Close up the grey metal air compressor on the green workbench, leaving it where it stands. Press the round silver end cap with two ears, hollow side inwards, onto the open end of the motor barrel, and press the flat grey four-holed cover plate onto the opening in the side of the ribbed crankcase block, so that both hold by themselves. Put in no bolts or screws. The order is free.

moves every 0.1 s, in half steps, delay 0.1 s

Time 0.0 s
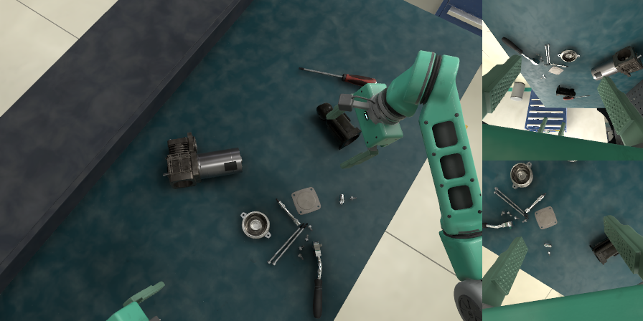C569 R547695335459591498480493598104e600671252 L467690248533587537437490577104e512665164

hold
B500496500
B501486498
B501472497
B502458495
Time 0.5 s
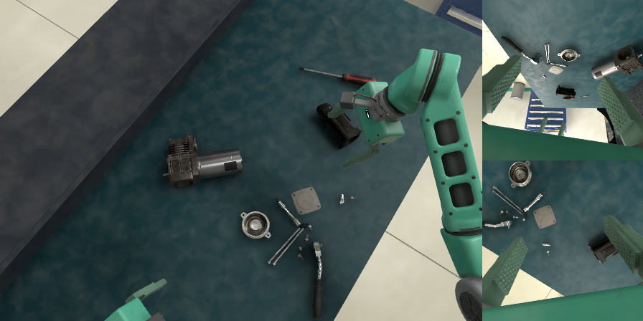C569 R550695339459591498481493598104e603671256 L469690253533587537438490578104e514665169

B502447494
B503440493
B503437493
B503436493
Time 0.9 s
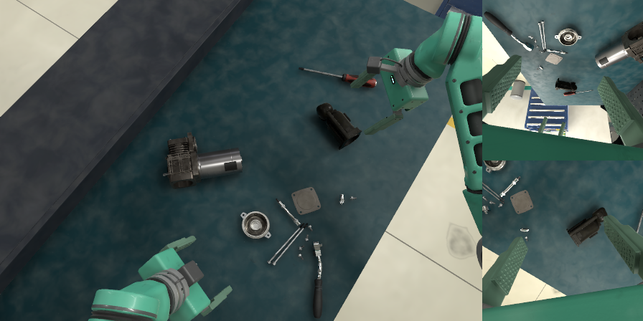C569 R566695360459591499483493598104e617671276 L484690275533587536439490579104e527665190

B503439493
B502446494
B502456495
B502468496
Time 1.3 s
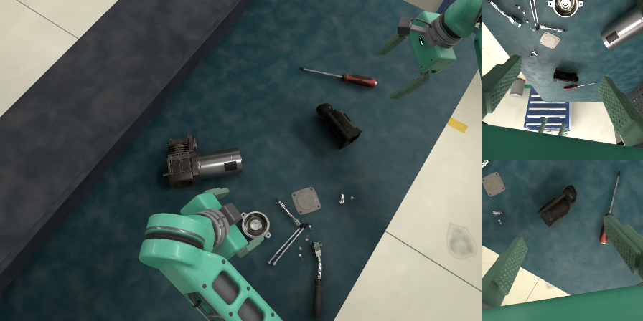C569 R582695381459591500484493599104e631671295 L498690297534587536441490580104e539665210

B501482498
hold
hold
hold
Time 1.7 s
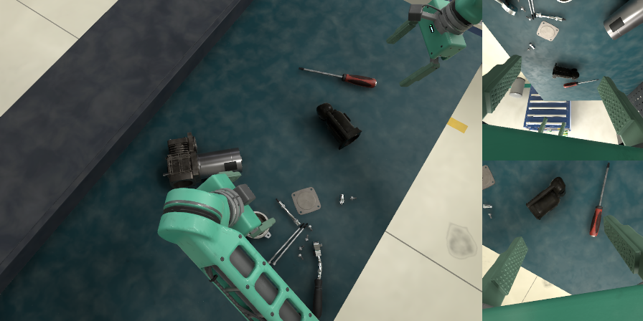C569 R585695384459591500485493599104e634671299 L501690301534587535441491580104e542665214

hold
hold
hold
hold
R500502500 L500502500
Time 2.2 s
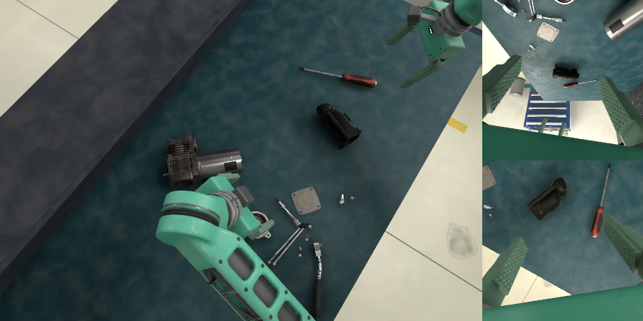C569 R585695384459591500485493599104e634671298 L501690301534587535441490580104e542665214

R500510500e500512500 L500510500e500512500
R500524500e500526500 L500524500e500526500
R500540500e500540500 L500538500e500540500
R500548500e500544498 L500548500e500544500
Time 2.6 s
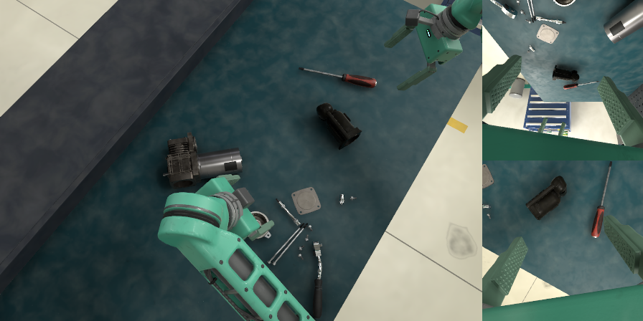C569 R585700384459591500485493599104e634675298 L501695301534587535441490580104e542670214

R500558500e501548496 L500558500e503548497
R500554500e500546498 L500554500e502548498
R500548500e500546498 L500548500e500546500
R500542500e500544500 L500542502e500544500
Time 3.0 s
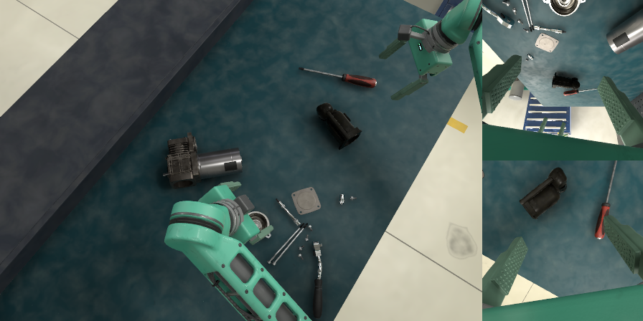C569 R585711384459591500485493599104e634685298 L501706301534587535441490580104e542680214

R500544500e500546500 L500544500e500544500
R500542498e500544500 L500542498e500544500
R500542500e500544500 L500542500e500544500
R500542500e500544500 L500544500e500544500
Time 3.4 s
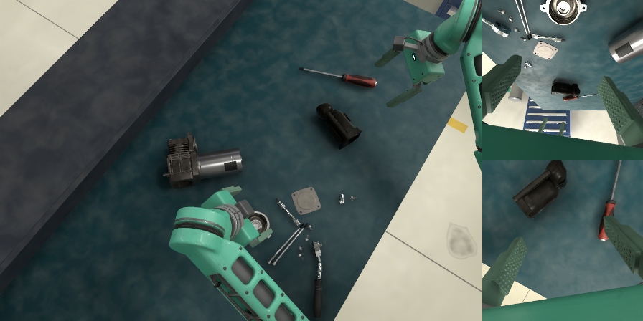C569 R585720384459591500485493599104e634694298 L501715301534587535441491580104e542689214

R500546500e500544500 L500544500e500544500
R500544500e500544500 L500544500e500544500
R500542500e500544500 L500542500e500544500
R500534500e499542504 L500534500e498542502
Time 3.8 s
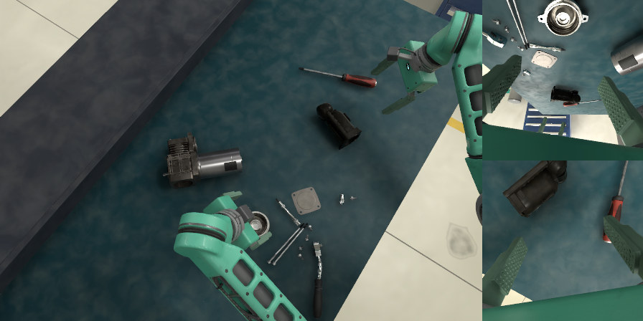C569 R585729384459591500485493599104e634703298 L501724301534587535441490580104e542698214

R500524500e499534504 L500522500e498534502
hold
hold
hold
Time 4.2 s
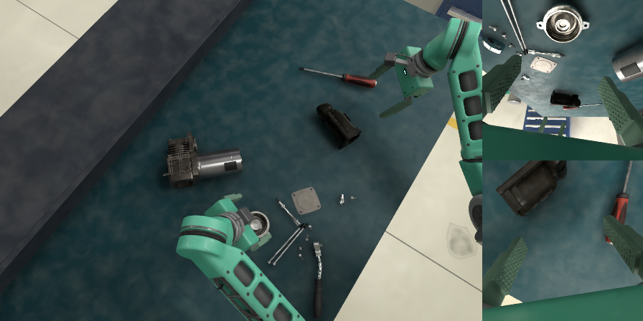C569 R585732384459591500485493599104e634707299 L501726301534587536441490580104e542702214

L500504500
hold
R500500500500500500474 L500502500500500500474
R501504506505500495500 L488506499499494504500
